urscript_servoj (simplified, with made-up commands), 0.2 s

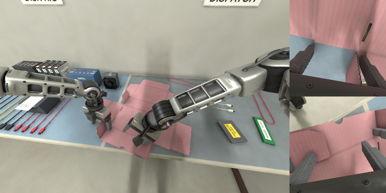R joints 91 22 -119 119 -116 37 -51, 317 42 46, 5 48 -88, 35 81 47, 90. L joints 96 42 -125 104 -87 66 36, 387 218 16, -15 6 -99, -37 -93 0, 89. Torso joints 455. Base. Head 0 45. Camera 119 0 481, 71 0 -70, 0 -100 0
right: servoj([1.5918, 0.3801, -2.0748, 2.0742, -2.0216, 0.6531, -0.8876])
right: rq_move(45)
left: servoj([1.6675, 0.7398, -2.1742, 1.8067, -1.5207, 1.1595, 0.6296])
left: rq_move(49)
set_torso([0.455])
set_base([0.000, 0.000, 0.0000])
set_head([-0.0017, 0.7830])

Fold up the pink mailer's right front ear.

right: servoj([1.6446, 0.4069, -2.0638, 2.1201, -1.9639, 0.6802, -0.9046])
left: servoj([1.6502, 0.7108, -2.1909, 1.7933, -1.5515, 1.1517, 0.6725])
left: rq_move(46)
set_torso([0.454])
set_head([-0.0027, 0.7826])
